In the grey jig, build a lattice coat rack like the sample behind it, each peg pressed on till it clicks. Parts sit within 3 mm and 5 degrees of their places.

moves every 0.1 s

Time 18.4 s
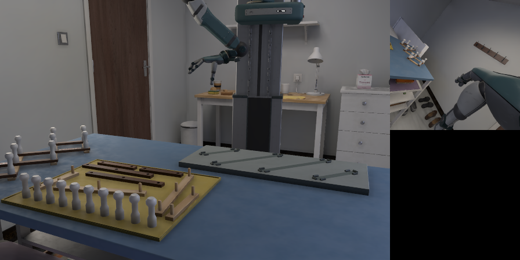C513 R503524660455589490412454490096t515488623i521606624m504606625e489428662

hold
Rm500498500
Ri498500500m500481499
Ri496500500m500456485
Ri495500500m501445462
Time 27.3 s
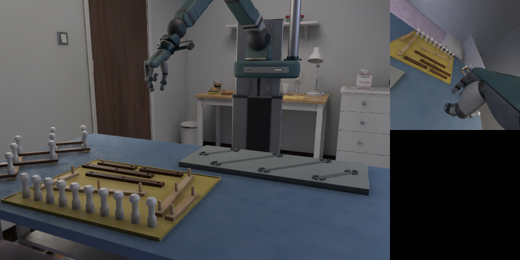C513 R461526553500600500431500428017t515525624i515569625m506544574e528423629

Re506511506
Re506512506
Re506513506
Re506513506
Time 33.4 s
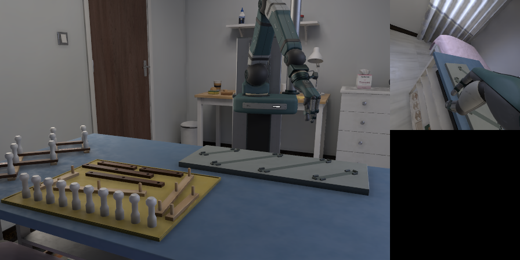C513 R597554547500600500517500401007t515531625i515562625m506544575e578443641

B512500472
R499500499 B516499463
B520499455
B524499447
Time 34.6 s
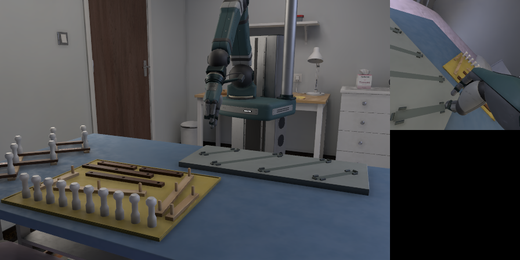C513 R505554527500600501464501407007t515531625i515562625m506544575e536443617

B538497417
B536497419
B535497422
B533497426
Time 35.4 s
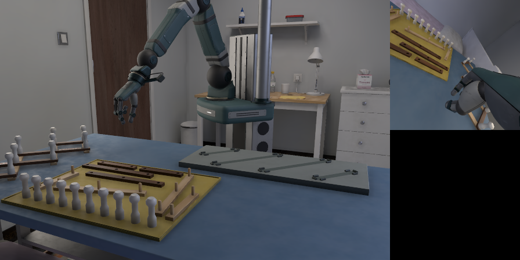C513 R431554546500600501428500430007t515531625i515562625m506544575e497443616

B519499459
B514499469
B510499477
R500500500 B506499485
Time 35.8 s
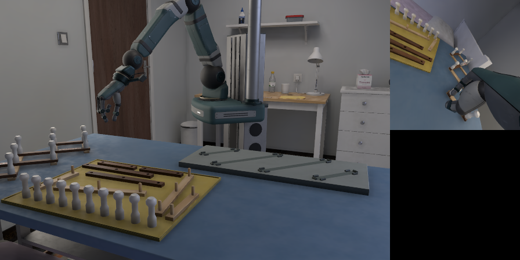C513 R416554555500600500422501437007t515531625i515562625m506544575e488443617

R501499500
hold
hold
R500500500
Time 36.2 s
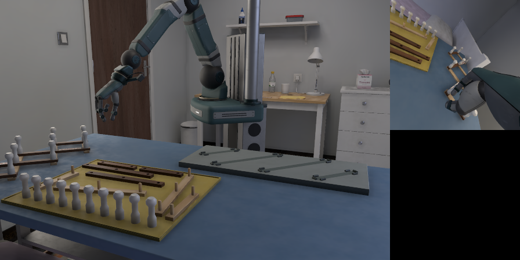C513 R415554556500600500421500438007t515531625i515562625m506544575e487443618

hold
hold
R501499489500498500500
R503498477500496500500
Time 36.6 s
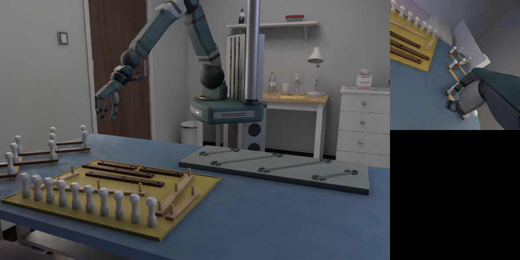C513 R415553554500600500422500438007t515531625i515562625m506544575e487444617

R506499464500493500500
R509499456500492500500
R512500449500491500500
R515500446500491500500
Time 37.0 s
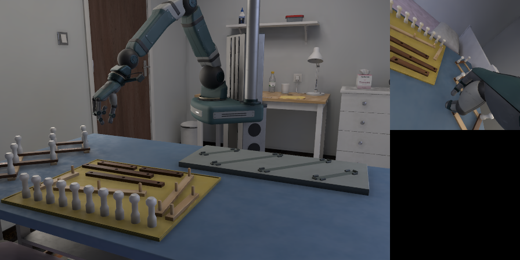C513 R418553537500600501429501429007t515531625i515562625m506544575e485447609

R518500445499490500500
R521500446499490500500
R523500447499491500500
R525499448499491500500
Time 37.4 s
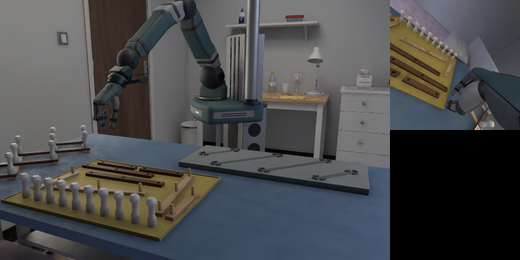C513 R425553515500600501440501420007t515531625i515562625m506544575e484452599

R527499449499491500500
R529500450499491500500
R531500451499491500500
R533500453499491500500
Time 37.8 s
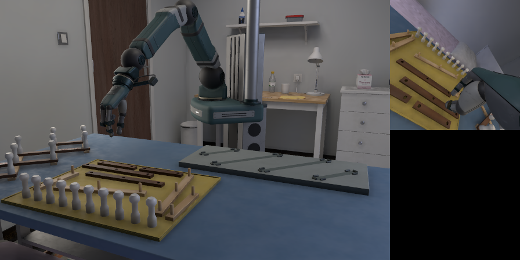C513 R437553494500600501451501413007t515531625i515562626m506544575e486459588

R535499454499491500500
R536500456500492500500
R538500457500492500500
R539500458499492500500
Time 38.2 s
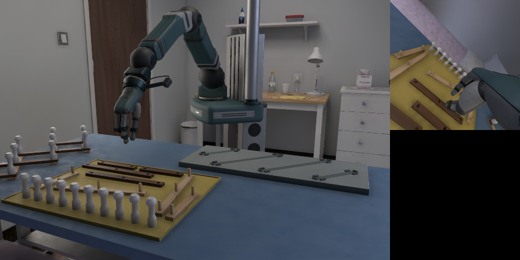C513 R451553475500600501462501407007t515531625i515562625m506544575e490466579

R541499460499492500500
R542500461499492500500
R543503463499492500500
R543507465499492500500
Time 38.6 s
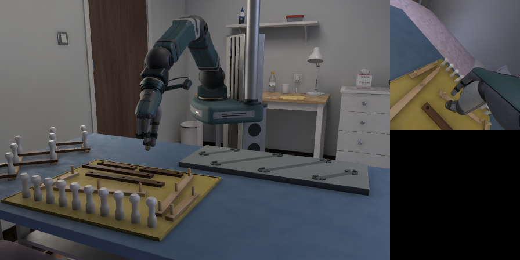C513 R468554459500600500473500404007t515531625i515562625m506544575e495476569

R540516469499493500500
R534525475500495500500
R522531485500497500500
R510531494
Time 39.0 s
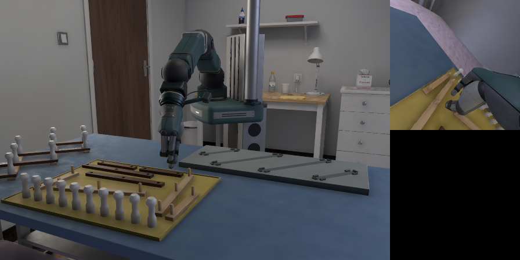C513 R482563448500600501481501402007t515531625i515562626m506544575e500488562

R503524499499500500500
R501515500
R500507500
hold
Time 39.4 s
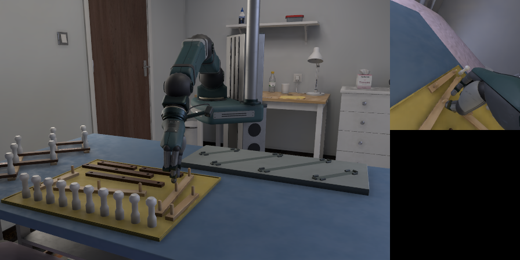C513 R482570448500600500481500402007t515531625i515562625m506544575e500492560

hold
hold
R501505501
R502510501
R502512500
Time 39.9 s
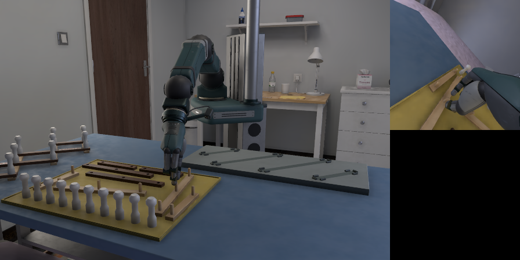C513 R483572448500600500481500402007t515531625i515562626m506544575e500492560

R501511500
R500508500
R500505501
R500502500
